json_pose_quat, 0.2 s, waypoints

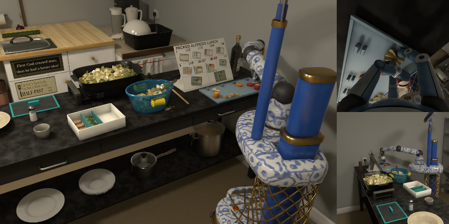R 641 -107 852, -9 -4 -100, -90 -43 10, 31, tips 0 29 103, 18 11 146, -18 11 146. Base. Camera -1191 708 1690, 86 -10 -50, -11 -99 2
{"arm": {"position": [0.641, -0.107, 0.852], "rotation": [0.041, 0.847, -0.530, -0.026], "gripper": 0.031, "thumb": [0.000, 0.029, 0.103], "index": [0.018, 0.011, 0.146], "middle": [-0.018, 0.011, 0.146]}, "base": [0.000, 0.000, 0.000]}

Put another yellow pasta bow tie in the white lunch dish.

{"arm": {"gripper": 0.027, "thumb": [0.000, 0.028, 0.102], "index": [0.015, 0.009, 0.146], "middle": [-0.015, 0.010, 0.146]}}
